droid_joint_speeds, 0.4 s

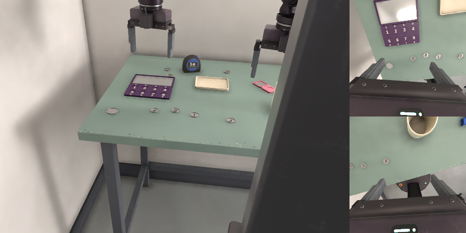R joints 3 -3 -40 97 -4 -102 44, 375 41 176, 0 0 -100, 0 -100 0, 110. L joints 33 68 -50 90 -76 -19 103, 419 411 176, 0 0 -100, 0 -100 0, 110. Torso joints 931. Base. Camera -336 86 469, 80 26 -54, 32 -95 3

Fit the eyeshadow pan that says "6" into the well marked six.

[0.00, 0.00, 0.01, 0.00, 0.00, 0.00, 0.00, 0.00, -0.05, 0.00, -0.02, 0.02, 0.06, -0.02, 0.01, 0.27, 0.000, 0.001, 0.000, -0.001]
